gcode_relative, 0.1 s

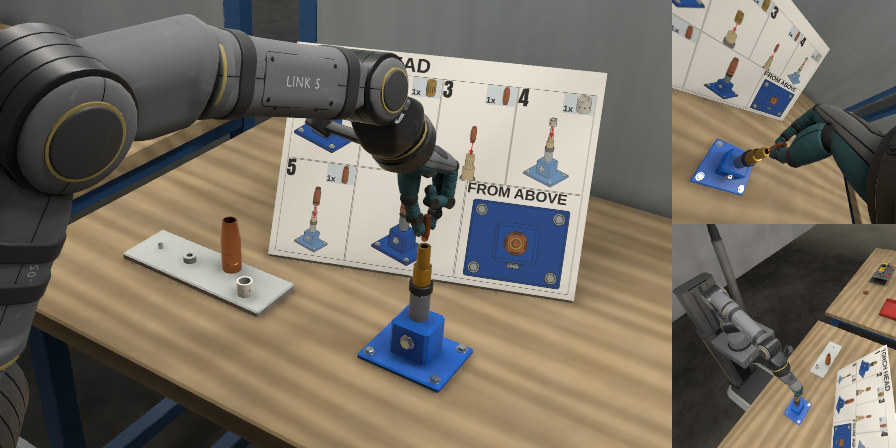R 555 -124 185, 0 -1 -100, 97 -25 1, 0, tips 13 31 105, 13 49 105, 5 37 55. Base. Camera -166 -500 660, 71 49 -51, 57 -82 2

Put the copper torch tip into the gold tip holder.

G91 G1 X0.2 Y-0.4 Z-1.0
